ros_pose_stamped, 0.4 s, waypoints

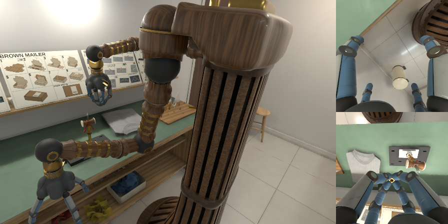R 563 137 317, 7 -12 -99, 81 58 -1, 10, tips 0 -14 179, 14 0 178, 0 15 179, -16 0 178. L 305 550 67, 0 0 -100, 0 -100 0, 195, tips 0 110 179, 110 0 179, 0 -110 179, -110 0 179. Base. Camera -283 774 791, 47 -76 -45, -82 -56 10
right_pose: {position: {x: 0.5626, y: 0.1368, z: 0.3173}, orientation: {x: 0.456, y: 0.887, z: -0.035, w: 0.060}}
right_gripper: {position: 0.0098}
right_thumb: {thumb_x: 0.0000, thumb_y: -0.0144, thumb_z: 0.1786}
right_index: {index_x: 0.0142, index_y: 0.0001, index_z: 0.1782}
right_middle: {middle_x: -0.0002, middle_y: 0.0150, middle_z: 0.1788}
right_ring: {ring_x: -0.0155, ring_y: -0.0004, ring_z: 0.1784}
left_pose: {position: {x: 0.3055, y: 0.5496, z: 0.0668}, orientation: {x: -1.000, y: 0.000, z: 0.001, w: 0.001}}
left_gripper: {position: 0.1954}
left_thumb: {thumb_x: 0.0000, thumb_y: 0.1097, thumb_z: 0.1789}
left_index: {index_x: 0.1098, index_y: 0.0000, index_z: 0.1788}
left_middle: {middle_x: 0.0000, middle_y: -0.1098, middle_z: 0.1788}
left_ring: {ring_x: -0.1098, ring_y: 0.0000, ring_z: 0.1788}
base: {forward: 0.0000, left: 0.0000, turn_left: 0.000}

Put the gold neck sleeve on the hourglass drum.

right_pose: {position: {x: 0.5700, y: 0.2255, z: 0.3234}, orientation: {x: 0.453, y: 0.889, z: -0.032, w: 0.061}}
right_gripper: {position: 0.0000}
right_thumb: {thumb_x: -0.0010, thumb_y: -0.0025, thumb_z: 0.1716}
right_index: {index_x: -0.0008, index_y: -0.0019, index_z: 0.1692}
right_middle: {middle_x: -0.0001, middle_y: -0.0038, middle_z: 0.1681}
right_ring: {ring_x: 0.0012, ring_y: 0.0006, ring_z: 0.1687}
left_pose: {position: {x: 0.3055, y: 0.5497, z: 0.0666}, orientation: {x: -1.000, y: 0.000, z: 0.001, w: 0.001}}
base: {forward: 0.0000, left: -0.0001, turn_left: 0.000}
